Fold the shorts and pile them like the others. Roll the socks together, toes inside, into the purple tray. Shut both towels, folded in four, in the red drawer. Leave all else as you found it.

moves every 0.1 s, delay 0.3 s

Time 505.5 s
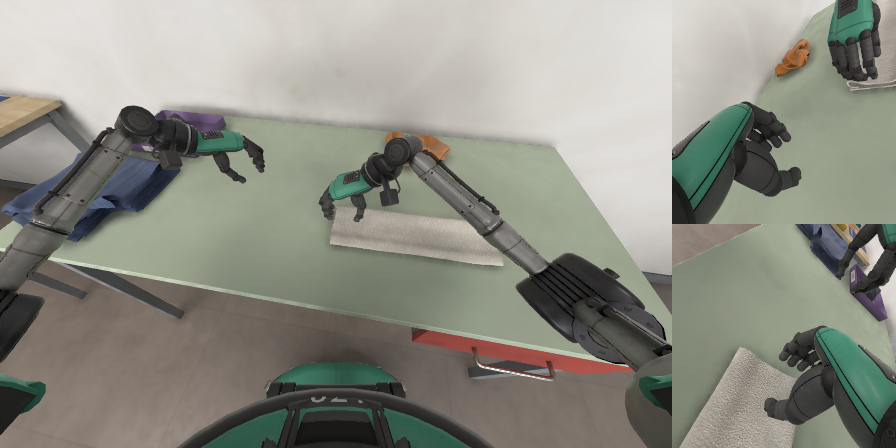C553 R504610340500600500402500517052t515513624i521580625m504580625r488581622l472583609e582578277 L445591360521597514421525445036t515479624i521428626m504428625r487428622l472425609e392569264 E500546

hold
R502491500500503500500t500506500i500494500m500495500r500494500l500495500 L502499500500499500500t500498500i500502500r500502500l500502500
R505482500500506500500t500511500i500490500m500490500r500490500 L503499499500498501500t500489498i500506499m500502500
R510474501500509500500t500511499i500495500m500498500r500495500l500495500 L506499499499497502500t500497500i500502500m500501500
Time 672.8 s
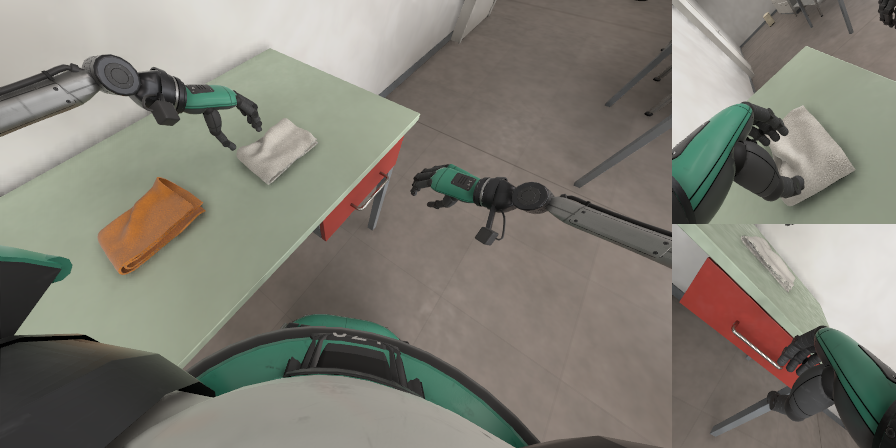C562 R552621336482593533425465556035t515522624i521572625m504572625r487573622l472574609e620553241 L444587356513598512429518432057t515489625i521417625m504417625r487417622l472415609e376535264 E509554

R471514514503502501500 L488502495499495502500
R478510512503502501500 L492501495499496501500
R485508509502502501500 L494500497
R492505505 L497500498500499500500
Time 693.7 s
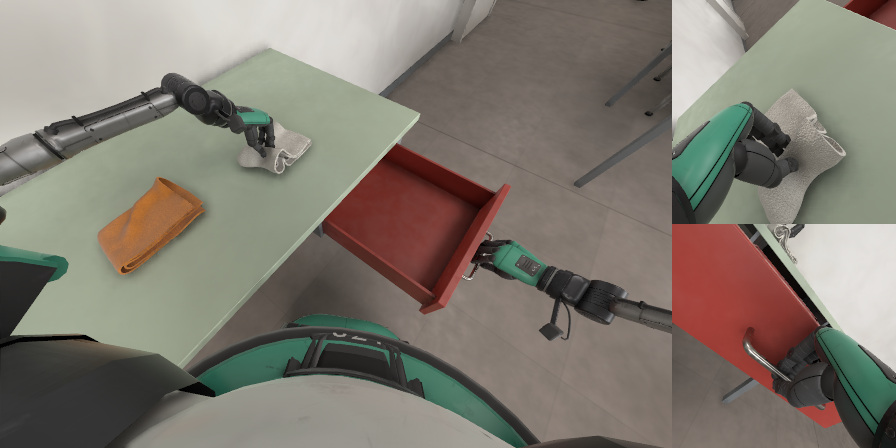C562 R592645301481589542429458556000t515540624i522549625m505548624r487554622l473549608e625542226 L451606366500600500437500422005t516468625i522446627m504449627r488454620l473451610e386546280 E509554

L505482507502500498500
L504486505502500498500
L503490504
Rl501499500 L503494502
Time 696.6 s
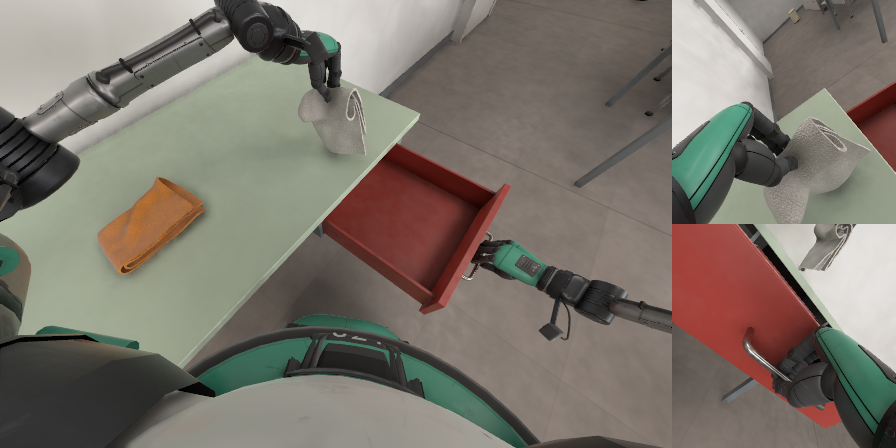C562 R592645301481589542429458556000t515540624i522549625m505548624r487554622l473549609e625542226 L496571370515597520440525424003t517466625i521445627m504448627r488455619l473451610e403545297 E509554

Rl499500500 L532500493502500498500e519502509
L532500492502500498500
L532500491502500499500
L534502489
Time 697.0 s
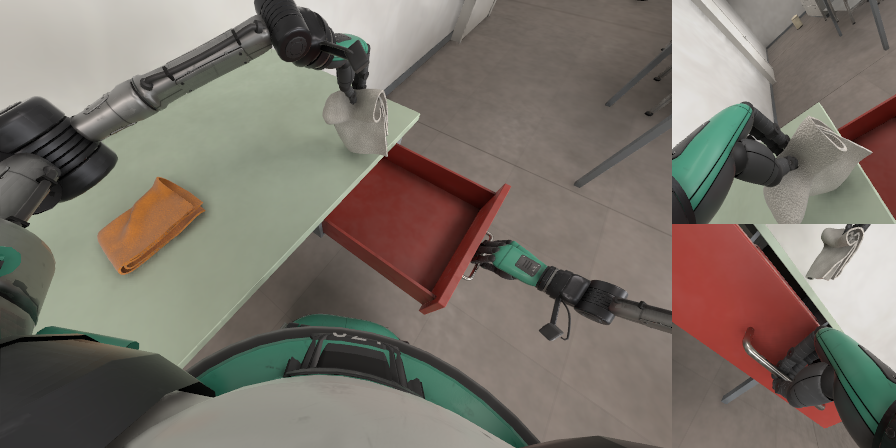C562 R592645301481589542429458556000t515540624i522549625m505548624r487554622l473548609e625542226 L508571368517596522440528425003t517465624i521445627m504448627r488455619l473451610e412548301 E509554

L535504488501500499500
L536505487
L534507487502500499500
L532509487e525505503
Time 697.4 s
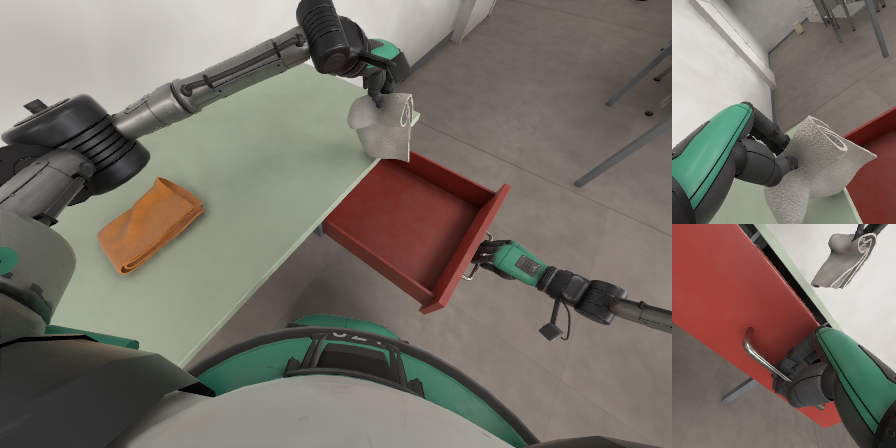C562 R592645301481589542429458556000t515540624i522549625m505548624r487554622l472549609e625542226 L522571364519595524440531426003t517465624i521445627m504448627r488455619l473451610e421549305 E509554

L529511489e523505502
L523511492501500499500e519505501
L517514494
L513518497501500499500
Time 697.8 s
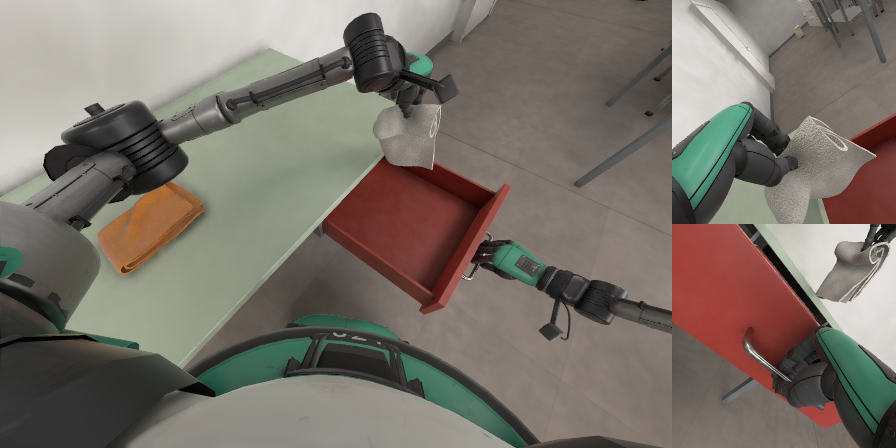C562 R592645301481589542429458556000t515540624i522549625m505548624r487554622l472549609e625542226 L537574359520594526441533427003t517465624i521445627m504448627r488455619l473451610e432552307 E509554

L510524499
L508531500
L506534501
L504536500
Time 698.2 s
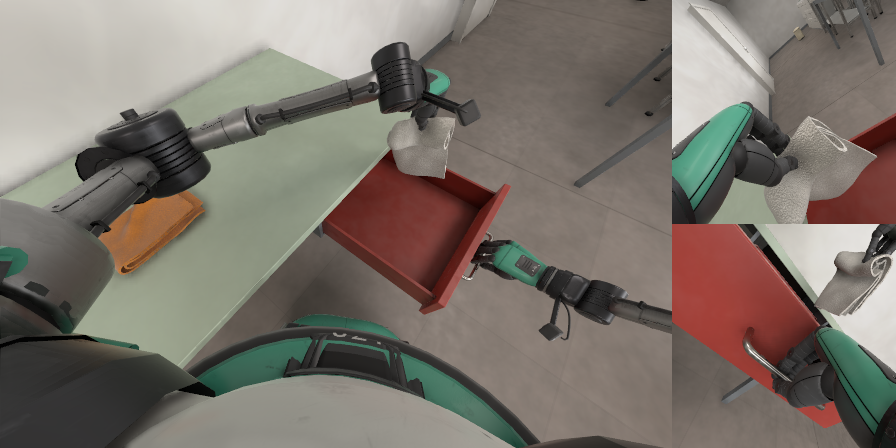C562 R592645301481589542429458556000t515540624i522549625m505548624r487554622l472549609e625542226 L546580356521594527441534427003t517465624i521445627m504448627r488455619l473451610e439555307 E509554

L502535500e504512494
L501534500499499500500
L500532499499500501500
L500529499499500501500
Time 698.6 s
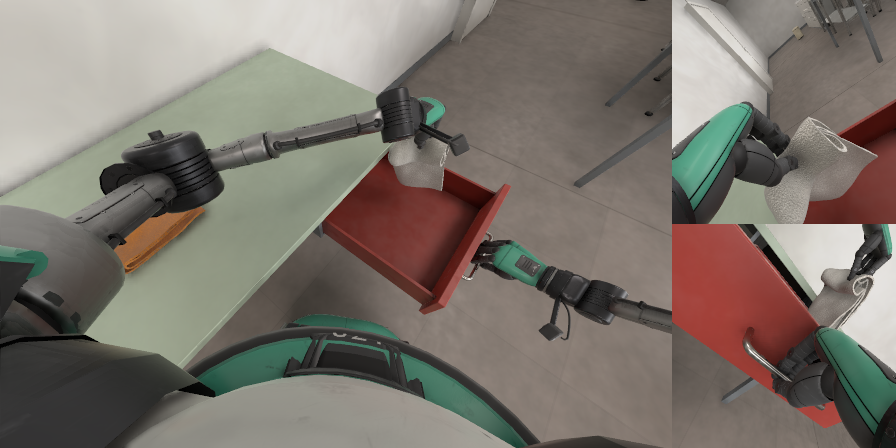C562 R592645301481589542429458556000t515540624i522549625m505548624r487554622l472549609e625542226 L549594356521594527441534427003t517465624i521445627m504448627r488455619l473451610e442561304 E509554

L500525500499500501500
L500519500
L500514500
L500507500500500500500
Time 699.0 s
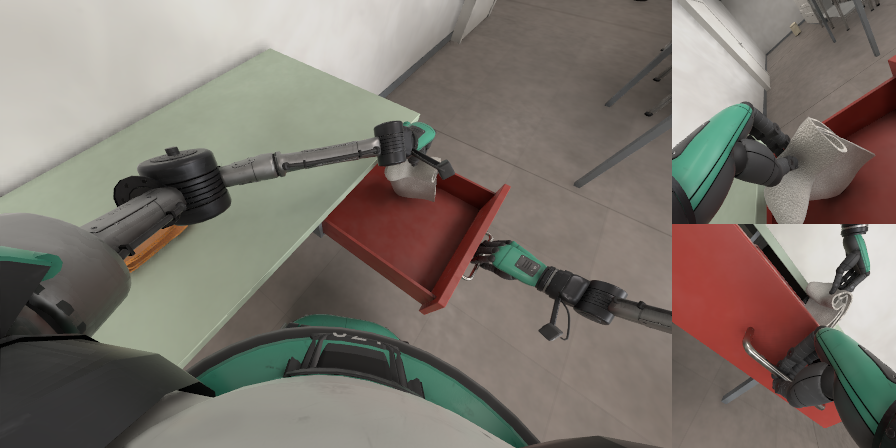C562 R592646301481589542429458556000t515540624i522549625m505548624r487554622l472549609e625542226 L550608356520595525441532426003t517465624i521445627m504448627r488455619l473451610e443566301 E509554

hold
hold
hold
hold
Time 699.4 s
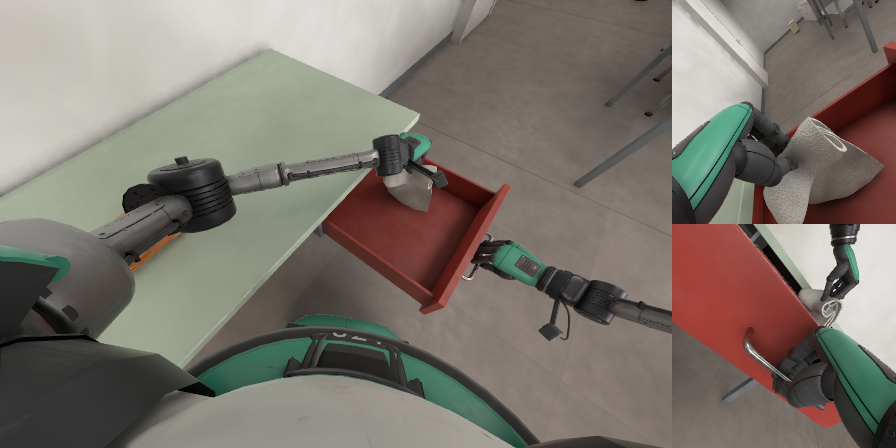C562 R592646301481589542429458556000t515540624i522549625m505548624r487554622l472549609e625542226 L550615357520595525441532426003t517465624i521446627m504448627r488455619l473451610e444568300 E509554

hold
hold
hold
hold
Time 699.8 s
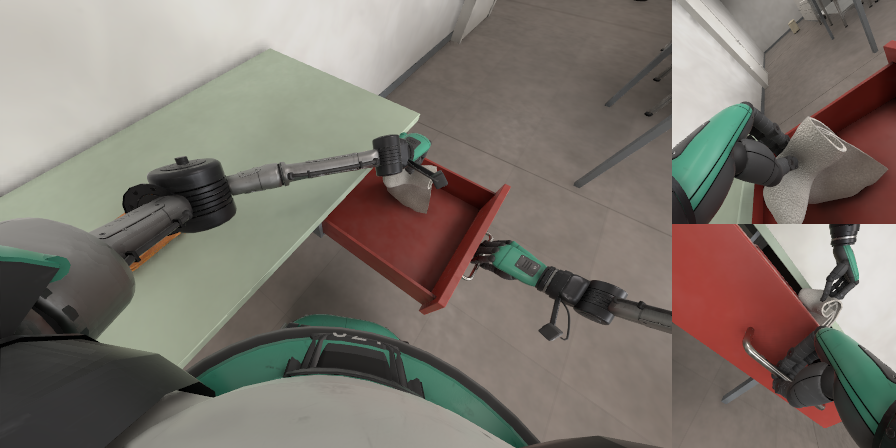C562 R592646301481589542429458556000t515540624i522549625m505548624r487554622l472549609e625542226 L550615357520595525441531426003t517465624i521446627m504448627r488455619l473451610e444568300 E509554

hold
hold
hold
hold
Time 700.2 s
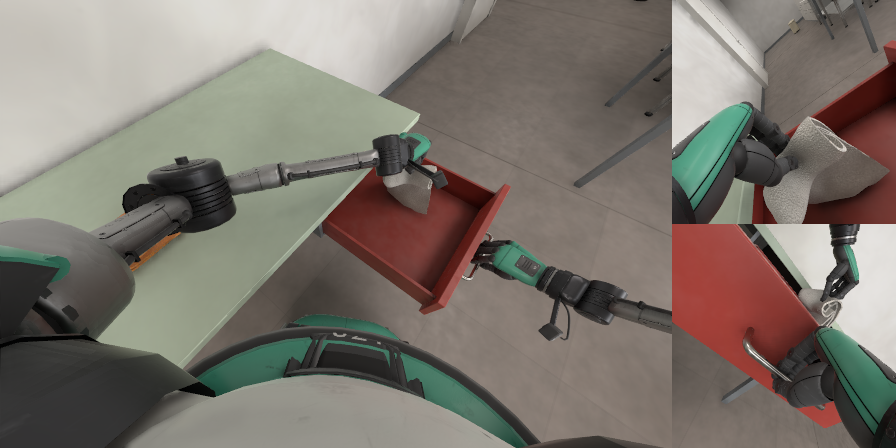C562 R592646301481589542429458556000t515540624i522549625m505548624r487554622l472549609e625542226 L549615357520595525441531426003t517465624i521446627m504448627r488455619l473451610e444568300 E509554

hold
hold
hold
hold
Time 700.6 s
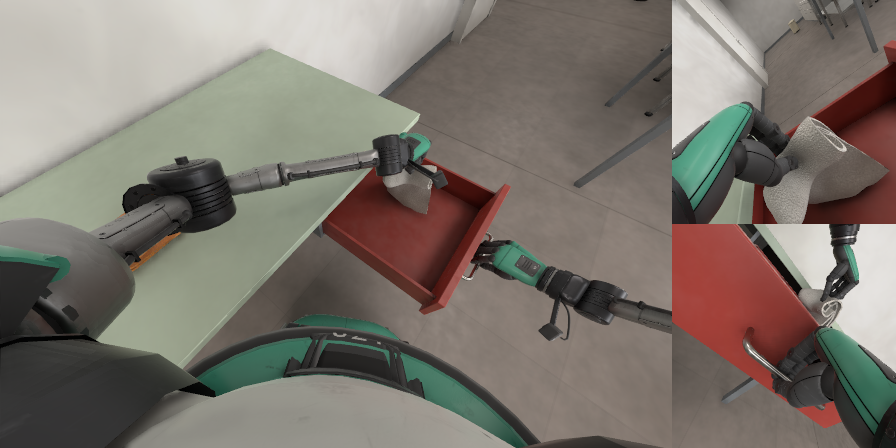C562 R592646301481589542429458556000t515540624i522549625m505548624r487554622l472549609e625542226 L549615357520595525441531426003t517465624i521446627m504448627r488455619l473451610e444568300 E509554

Rt500510497i499494498m500498499l499499500 L501495501
L502490502502500499500
L503485505504500497500
Ri499492497m500497499l501500500 L504484507505500496500e499497503
L506486509505500496500
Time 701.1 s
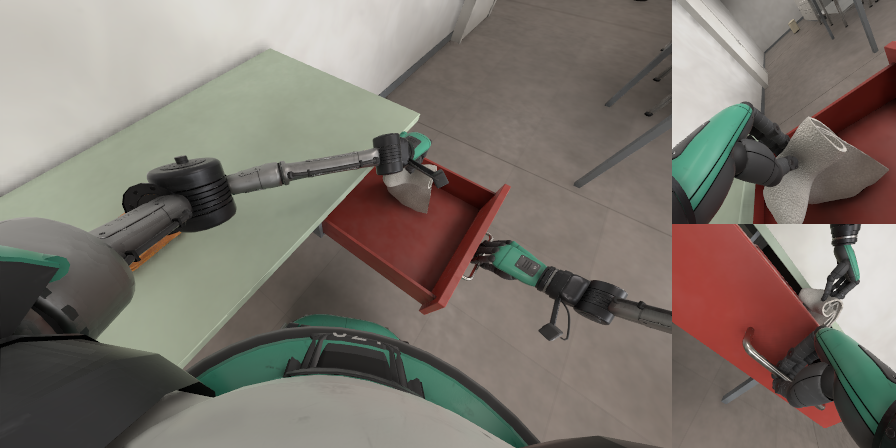C562 R592646301481589542429458556000t515540624i522550625m505548625r487554622l472548609e625542226 L550613357520595525441532426003t517465624i521446627m504448627r488455619l473451610e445568300 E509554

L508491511505500496500
L510495513505500496500
L510498515505500496500
L510498515504500496500
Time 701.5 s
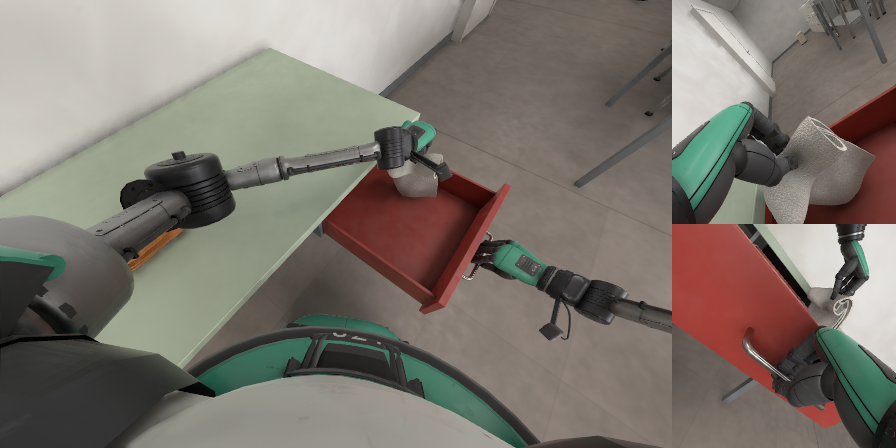C562 R592645301481589542429458556000t515539624i522550625m505548625r487554622l472548609e625541226 L552607360525592531442540429003t517465624i521445627m504448627r488455619l473451610e445567301 E509554

L509499514504499497500
L508499511503499497500
L506499508502500498500
L503499505
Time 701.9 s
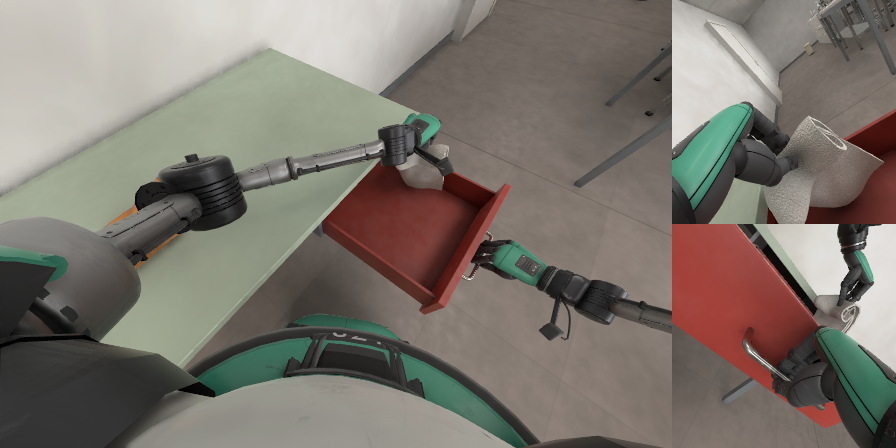C562 R592645301481589542429458556000t515539624i522550625m505548625r488554622l472548609e625541226 L556606366529589536444546431003t517465624i521445627m504448627r488455619l473451610e449567300 E509554

L501500502501500500500
hold
hold
hold
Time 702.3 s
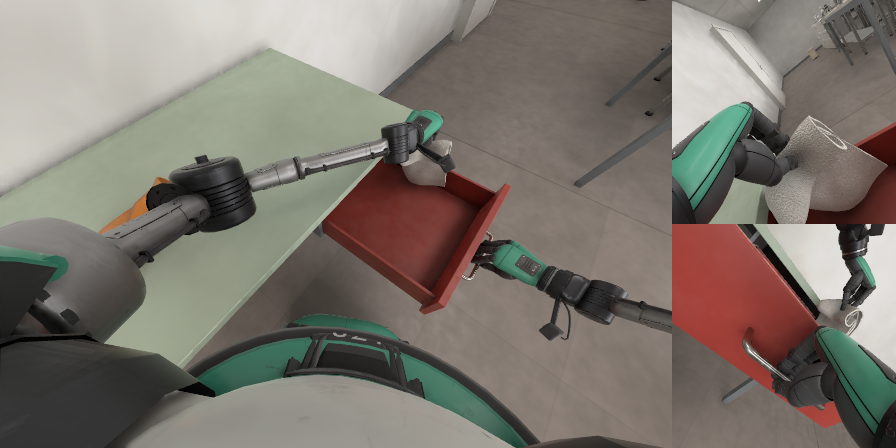C562 R592645301481589542429458556000t515539624i522550625m505548625r488554622l472548609e625541226 L558606370531587538446549432003t517465624i521445627m504448627r488455619l473451610e453567300 E509554

hold
hold
hold
L499502499
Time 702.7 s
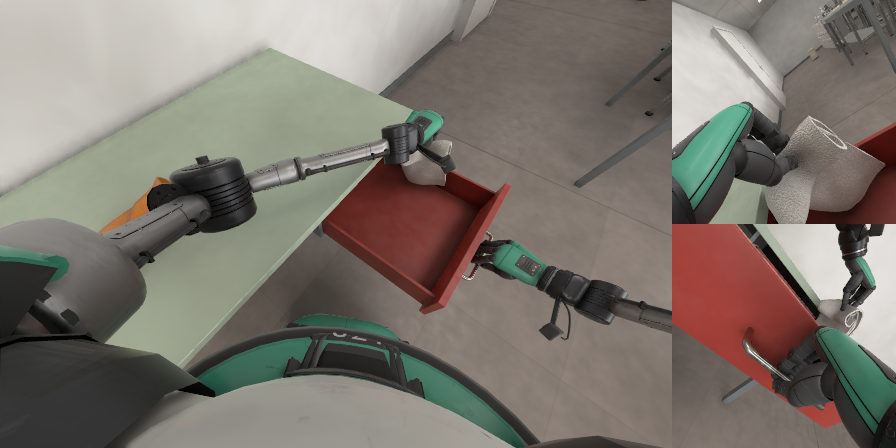C562 R592645301481589542429458556000t515539624i522550625m505548625r488554622l472548609e625541226 L559606370531587539446550432003t517465624i521445627m504448627r488455619l473451610e453568300 E509554

L498505497499500501500
L496508495498500501500
L495510494497500502500
L493511492497500503500
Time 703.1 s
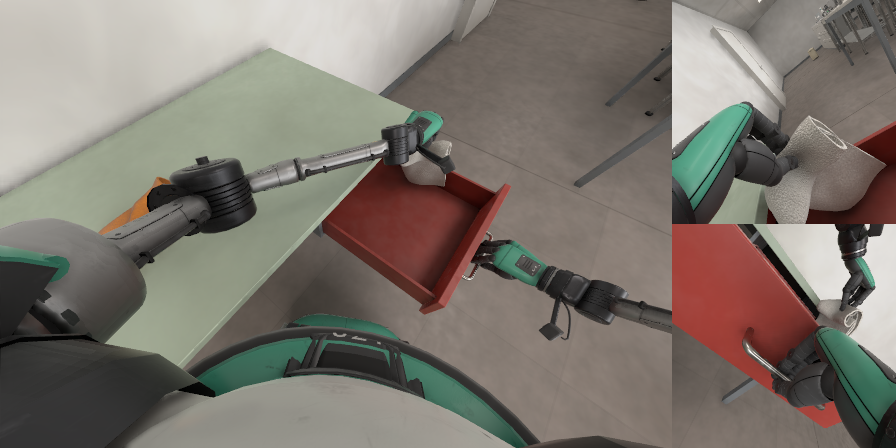C562 R592645301481589542429458556000t515539624i522550625m505548625r488554622l472548609e625541226 L558607369531587539446550432003t517465624i521445627m504448627r488455619l473451610e453568299 E509554

L493510491497500503500
L492509490496500503500e492498501
L491507489496500503500e491497502
L490506489496500503500e490499501
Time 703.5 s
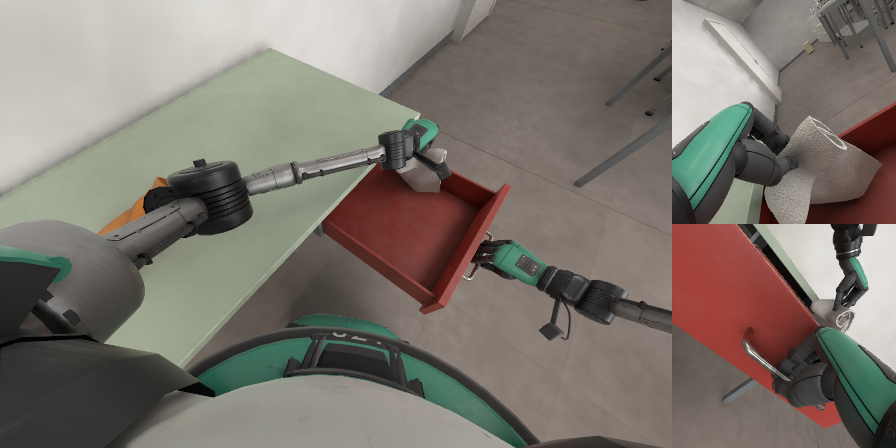C562 R592645301481589542429458556000t515539624i522550625m505548625r488554622l472548609e625541226 L556611367528589535444545430003t517465624i521446627m504448627r488455619l473451610e451569299 E509554

Rt500512496i498491497m500496498l502500500 L491507487496500503500e490501500
L491507488496500503500e491501501
L491507489496500503500e491500500
L491507489496500503500e492500500
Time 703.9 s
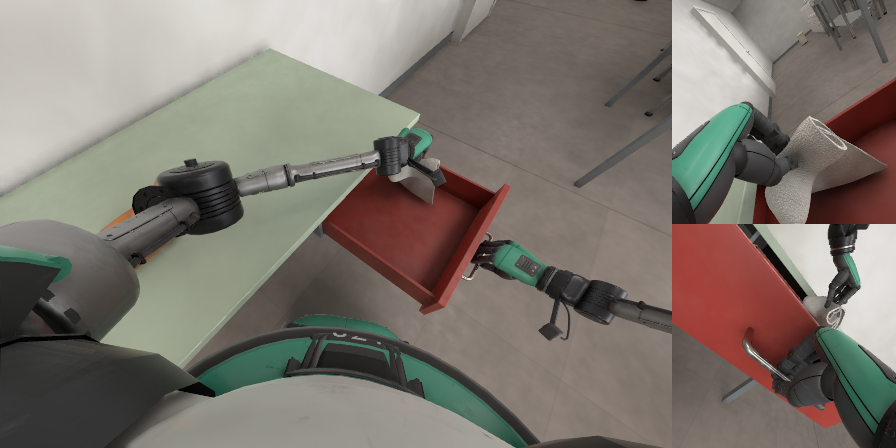C562 R592645301481589542429458556000t515539624i522550626m505548625r488554622l472548609e625542226 L552615362524592530442539428002t517465624i521446627m504448627r488455619l473451610e447569299 E509554

L491507489496500503500
Rl499500500 L491509489496500503500
L491509490497500503500
L491509490497500503500
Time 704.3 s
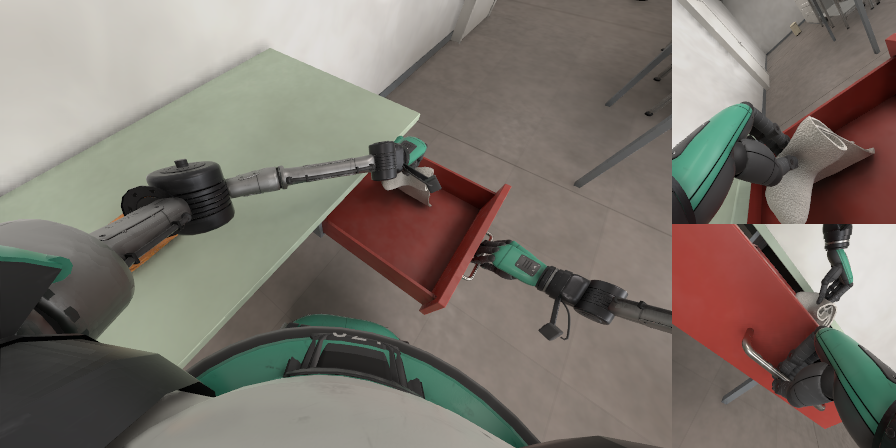C562 R591645301481589542429458556000t515539624i520550626m504547625r488554622l473548609e625542226 L548618357520595525441532426002t517465624i521446627m504448627r488456619l473451610e444569299 E509554

L492509490496500503500
L492509491496500503500
L493508492497500503500
L495506494497500502500
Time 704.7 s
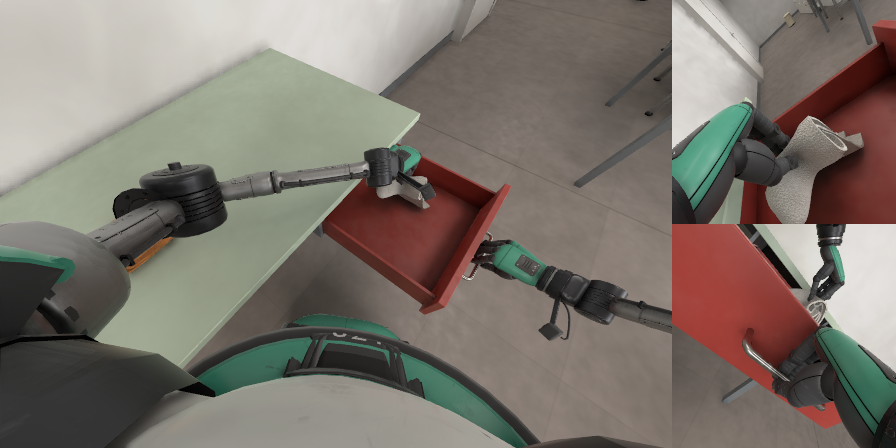C562 R591645301481589542429458556000t515539624i520550626m504547625r488554622l473548609e625542226 L544622352517596521440527425002t517465624i521446627m504449627r488456619l473451610e441570299 E509554

L496504496
Rr500498499l499500500
hold
hold
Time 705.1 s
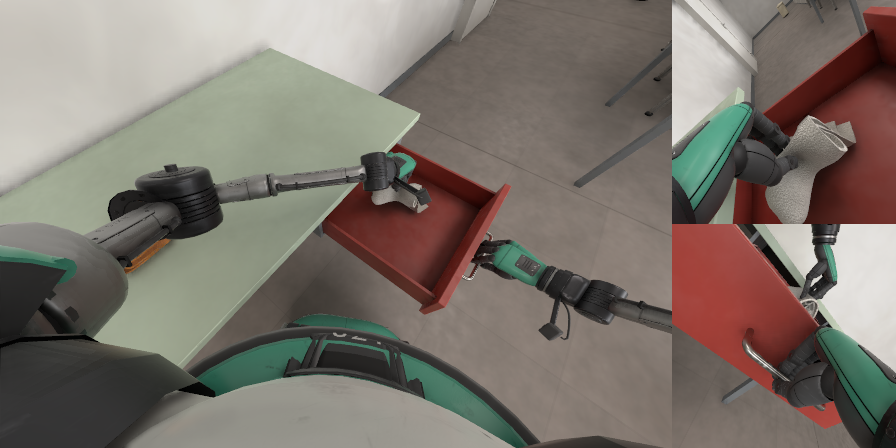C562 R591645301481589542429458556000t515539624i520550626m504547625r488554622l473548609e625542226 L541625349514598517439521424002t517465624i521446627m504449627r488456619l473451610e439570298 E509554

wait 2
L498502498499499501500
L497504496498499502500
L495506494497500502500
L493508492497500502500
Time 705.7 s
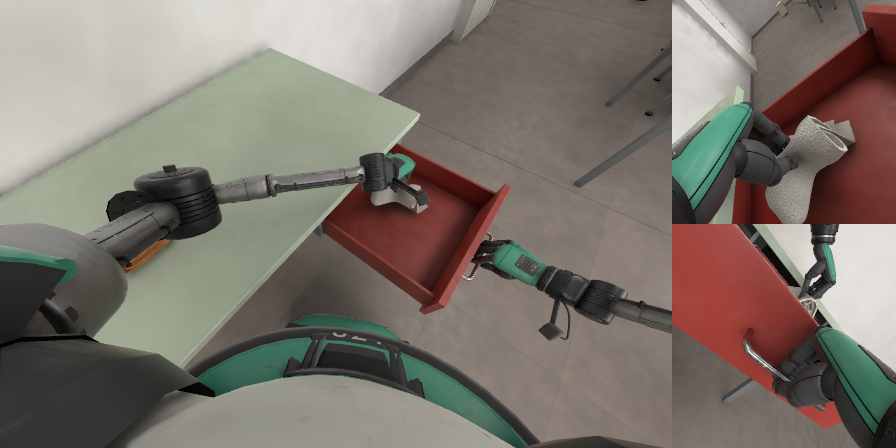C562 R591645301481589542429458556000t515539624i520550626m504547625r487554622l472548609e625542226 L541626349513598516439521424002t517465624i521446627m504449627r488456619l473451610e438570298 E509554

L491510491497500503500
L491510490496500503500i497529486
L492510490496500503500
L492510490496500503500
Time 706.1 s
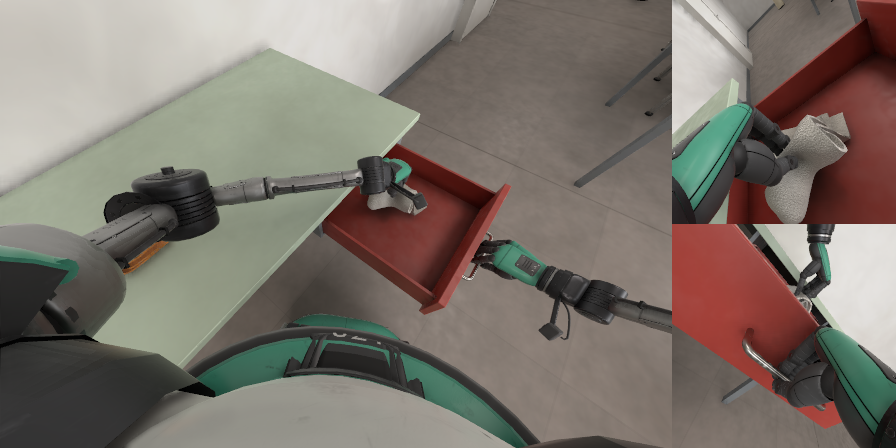C562 R591645301481589542429458556000t515539624i520550626m504547625r487554622l472548609e625542226 L538629346510599513439516423002t517465624i521446626m504449627r488456619l473451610e437571298 E509554

L491510491496500504500t505455475e497498501
L491510491496500504500e497497501
L492509491495500504500
L492509490495500503500
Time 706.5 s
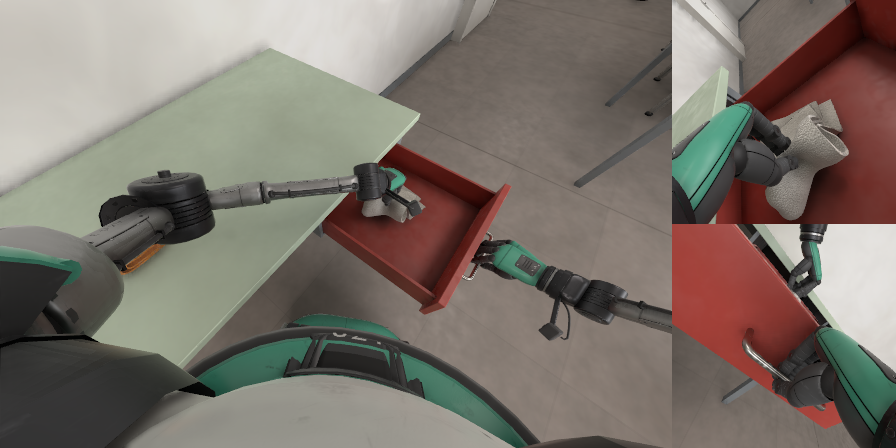C562 R591645301481589542429458556000t515539624i520550626m504547625r487554622l472548609e625542226 L535633342506600507438510422001t517465624i522448626m504449627r488456619l473451610e435572297 E509554

L491509490496500503500
L491510490496500504500
L492509490495500504500
L492509490495500504500
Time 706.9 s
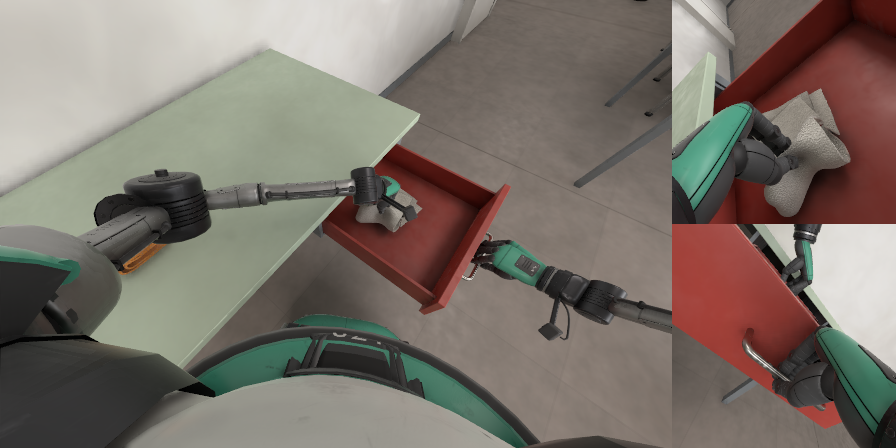C562 R591645301481589542429458556000t515539624i520550626m504547625r487554622l472548609e625542226 L531638338501600501438502422001t517465625i522448626m504450627r488456619l473451610e434571297 E509554

L492509491496500503500
L494508492497500502500t504455474
Rt499513495l501501500 L495507494498500502500
L497505495498500502500
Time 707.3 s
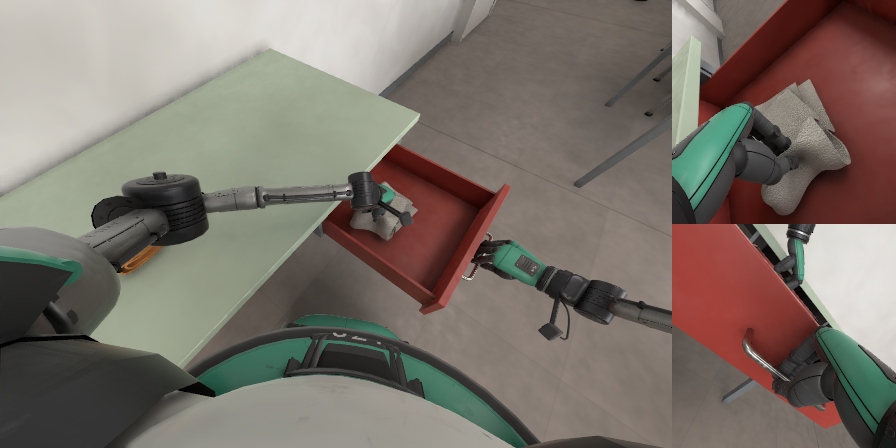C562 R591645301481589542429458556000t515539624i520550626m504547625r487554622l472548609e625542226 L527642334496600495438493422001t517465625i522448626m504450627r488456619l473451610e433572296 E509554

hold
L500501499
hold
hold
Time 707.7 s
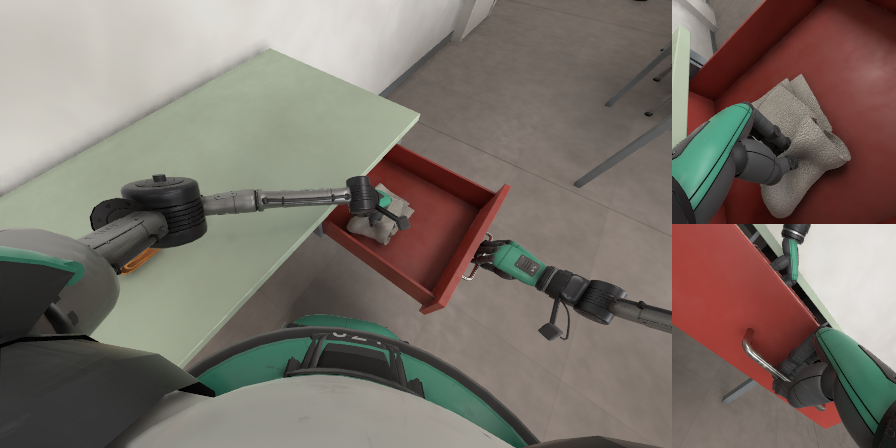C562 R592645301481589542429458556000t514539624i520550626m504547625r487554622l473549609e625542226 L525644331493599492438489422001t517465625i522448626m504450627r488456619l473451610e432573296 E509554

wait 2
L500500500501500499500t503460479i497523489m501512493r500497501l498497500
L500501499t500483492i499502498m500494498r499486503l497488502
L499502499501500499500t498513499i500477501m500476499r498470504l497474502
L499501499501500499500t498526500i500472499m500473500r499470502l501468499
L499501500501500499500t498531501i499476498m500480499r501481500
L500500500501500499500t499517500i499487498m500487499r501489499
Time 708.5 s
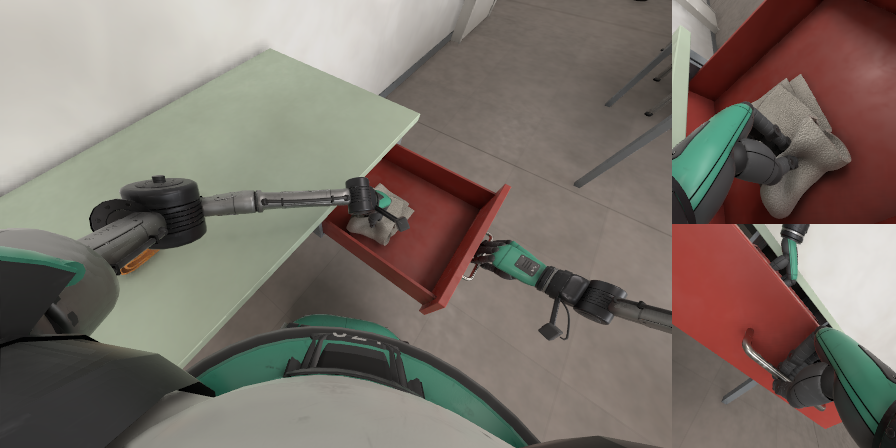C562 R591645301481589542429458556000t514539624i520550626m504547625r487553622l473549609e625542226 L525644331494600493438490422002t517464624i521446627m504448626r488451620l471447610e432573295 E509554

L499501499m500494500r500493499
L499500499501500499500t500499500m500497500
L499501498502500499500r500498500
L499501498i500500501
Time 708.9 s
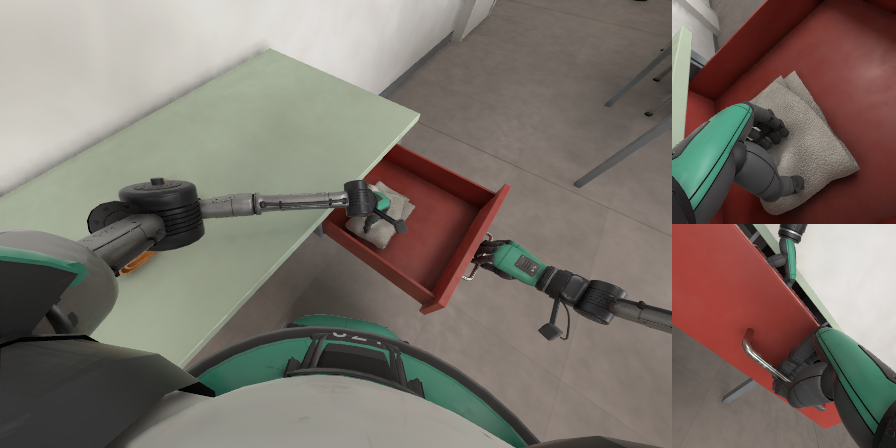C562 R592645301481589542429458556000t514539624i520550626m504547625r487553622l473549609e625542226 L525645331495600494438492422056t515491624i521418625m504420625r488421622l472416610e431574295 E509554

L498501497501500499500
L498500497501500499500
L498500497
L498500497501500499500
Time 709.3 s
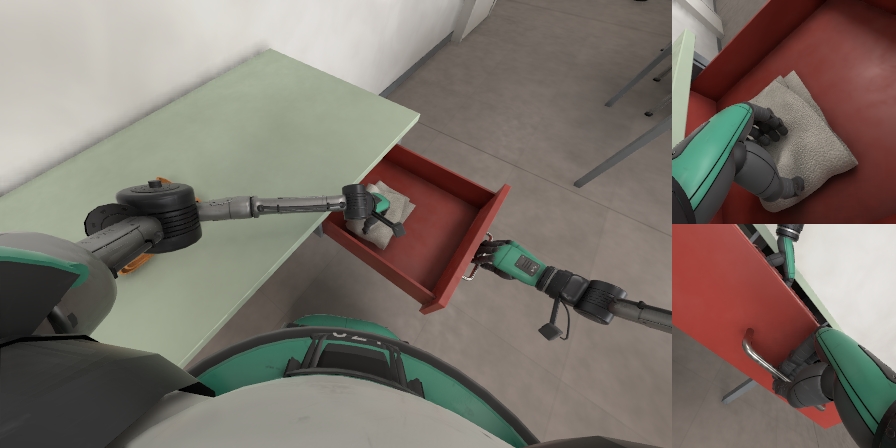C562 R592645301481589542429458556000t514539624i520550626m504547625r487553622l473549609e625542226 L524645330497600496438495422058t515490624i521416625m504417625r487416622l472415609e430574294 E509554

L497501497501500499500
L497501496501500499500
L497501495501500499500
L497500495i501501499
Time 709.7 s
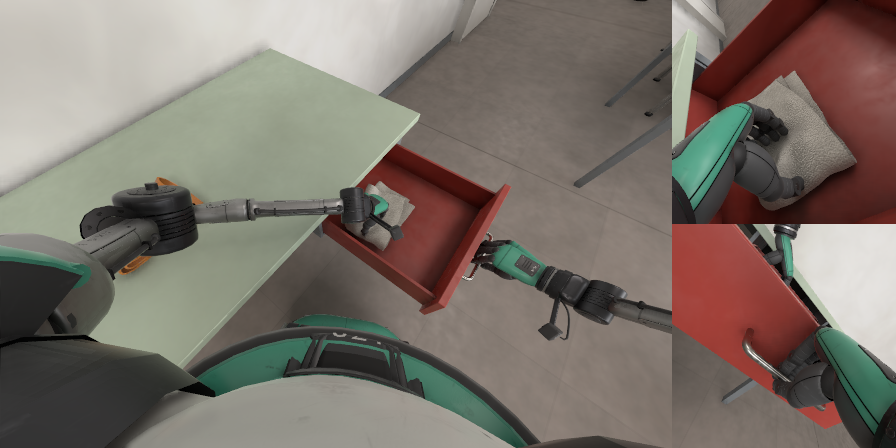C562 R591645301481589542429458556000t514539624i520550626m504547625r487553622l473549609e625542226 L523645329498600497437497422058t515490624i521416626m504417625r487416622l472415609e428575293 E509554

L496500496501500500500
L496500496501500500500
L498500497501500499500
hold
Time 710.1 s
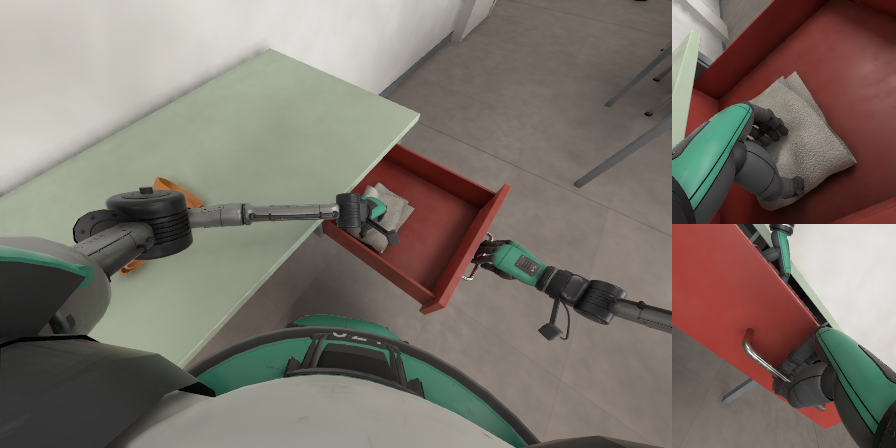C562 R592645301481589542429458556000t514539624i520550626m504547625r487553622l473549609e625542226 L522646327500600499437499422058t515490624i521417626m504417625r487416622l472415609e426575292 E509554

hold
L501494500e500496504
L501487499e499494506
L502479499e498492506
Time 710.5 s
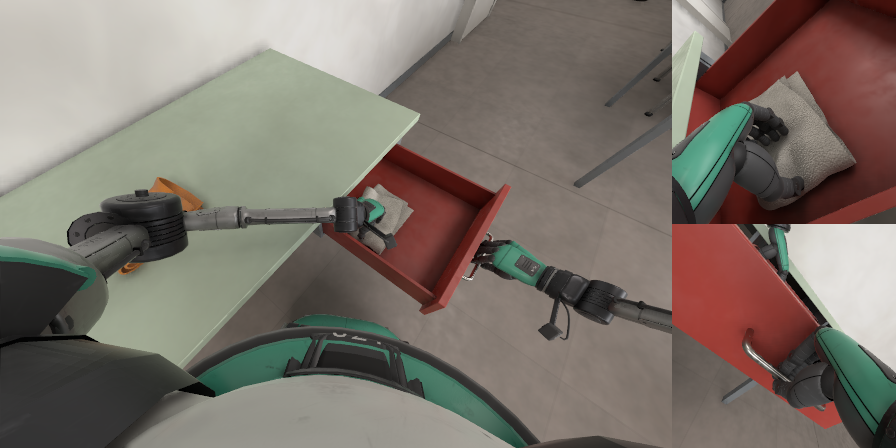C562 R592645301481589542429458556000t514539624i520550626m504547625r487553622l473549609e625542226 L521646326500600500437500422058t515490624i521417625m504417625r487416622l472415609e424576291 E509554

L502474499
L501469500
L500468499
L499467499
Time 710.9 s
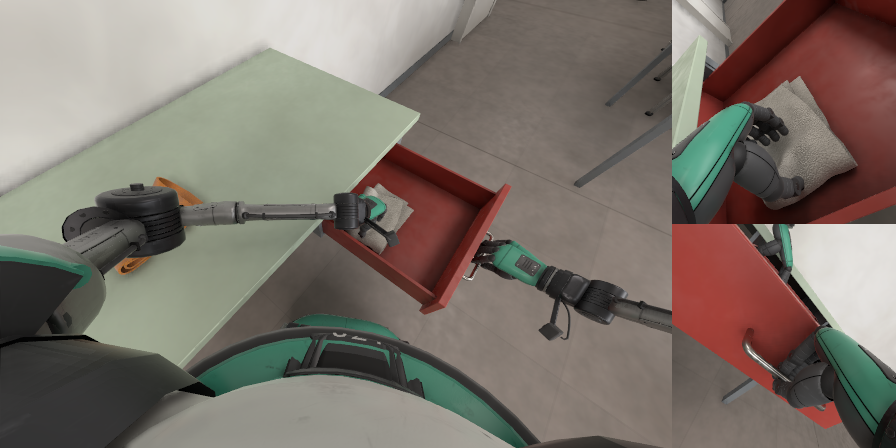C562 R591645301481589542429458556000t514539624i520550626m504547625r487553622l473549609e625542226 L522641326500600500438500422058t515490624i521417625m504417625r487416622l472415609e424573292 E509554

L499467498
L498468497e495487507
L497468497
L496471497
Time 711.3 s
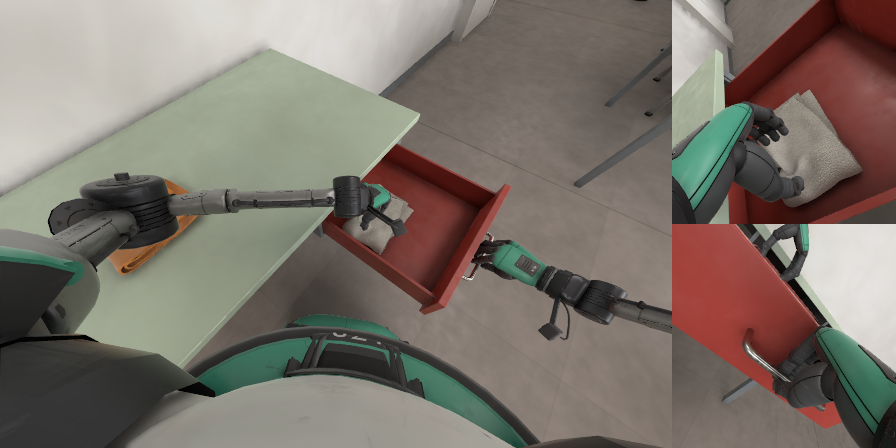C562 R592645301481589542429458556000t514539624i520550626m504547625r487553622l473549609e625542226 L522629326501600500437501422058t515490624i521417625m504417625r487416622l472415609e421570295 E509554

L496474496
L497480497
L498486498
L499493499
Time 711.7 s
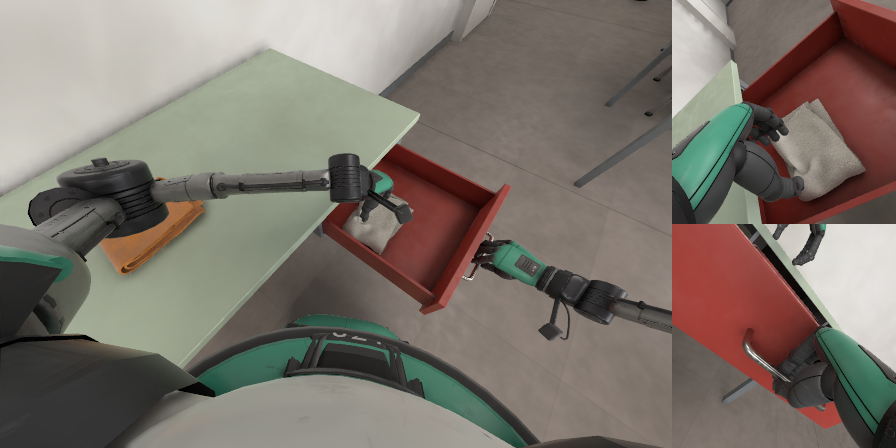C562 R591645301481589542429458556000t514539624i520550626m504547625r487553622l473549609e625542226 L520615324501600500438501422058t515490624i521417625m504417625r487416622l472415609e419565297 E509554

hold
L500499500
hold
L500499500
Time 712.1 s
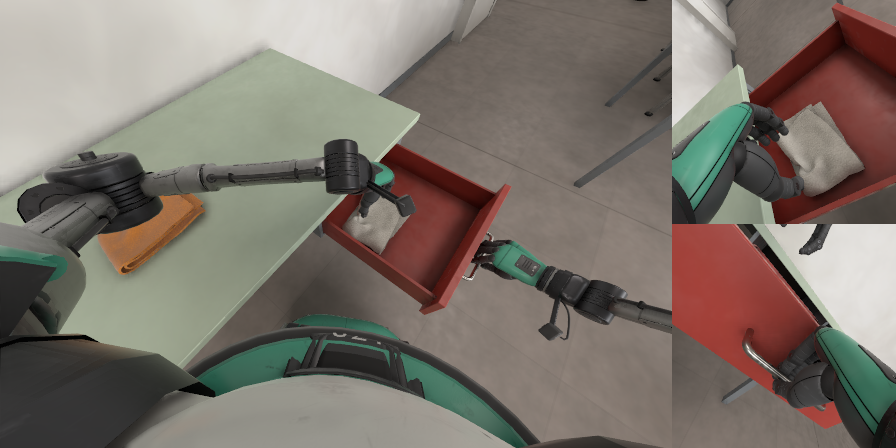C562 R592645301481589542429458556000t514539624i520550626m504547625r487553622l473549609e625542226 L519608323500600500437501422058t515490624i521417625m504417625r487416622l472415609e418563298 E509554

L496494499
L490488498
L483481498
L478477497
L474477497e476483495
